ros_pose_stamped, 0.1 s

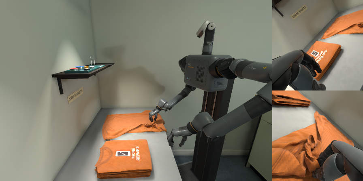R 338 -275 34, 1 1 -100, 99 -12 1, 0, tips 15 38 124, 24 50 125, 6 50 125, -13 48 121. L 420 252 203, 7 -6 -100, -80 59 -9, 28, tips 17 -24 124, 26 -69 125, 6 -69 125, -15 -69 121. Base. Camera 808 785 722, -26 -92 -29, -96 27 -2
right_pose: {position: {x: 0.3381, y: -0.2746, z: 0.0339}, orientation: {x: 0.747, y: 0.664, z: 0.007, w: 0.002}}
right_gripper: {position: 0.0000}
right_thumb: {thumb_x: 0.0146, thumb_y: 0.0375, thumb_z: 0.1241}
right_index: {index_x: 0.0237, index_y: 0.0500, index_z: 0.1247}
right_middle: {middle_x: 0.0056, middle_y: 0.0497, middle_z: 0.1255}
right_ring: {ring_x: -0.0127, ring_y: 0.0479, ring_z: 0.1206}
left_pose: {position: {x: 0.4199, y: 0.2518, z: 0.2032}, orientation: {x: -0.450, y: 0.892, z: -0.040, w: 0.017}}
left_gripper: {position: 0.0283}
left_thumb: {thumb_x: 0.0167, thumb_y: -0.0244, thumb_z: 0.1237}
left_index: {index_x: 0.0255, index_y: -0.0689, index_z: 0.1248}
left_middle: {middle_x: 0.0056, middle_y: -0.0694, middle_z: 0.1246}
left_ring: {ring_x: -0.0146, ring_y: -0.0691, ring_z: 0.1206}
base: {forward: 0.0000, left: 0.0000, turn_left: 0.000}

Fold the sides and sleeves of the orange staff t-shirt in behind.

right_pose: {position: {x: 0.3360, y: -0.2752, z: 0.0448}, orientation: {x: 0.747, y: 0.664, z: 0.007, w: 0.001}}
right_thumb: {thumb_x: 0.0204, thumb_y: 0.0682, thumb_z: 0.1105}
right_index: {index_x: 0.0218, index_y: 0.0320, index_z: 0.1161}
right_middle: {middle_x: 0.0056, middle_y: 0.0391, middle_z: 0.1196}
right_ring: {ring_x: -0.0122, ring_y: 0.0479, ring_z: 0.1205}
left_gripper: {position: 0.0282}
left_thumb: {thumb_x: 0.0165, thumb_y: -0.0236, thumb_z: 0.1231}
left_index: {index_x: 0.0252, index_y: -0.0690, index_z: 0.1242}
left_middle: {middle_x: 0.0056, middle_y: -0.0695, middle_z: 0.1246}
left_ring: {ring_x: -0.0141, ring_y: -0.0692, ring_z: 0.1205}
base: {forward: -0.0002, left: 0.0000, turn_left: 0.000}
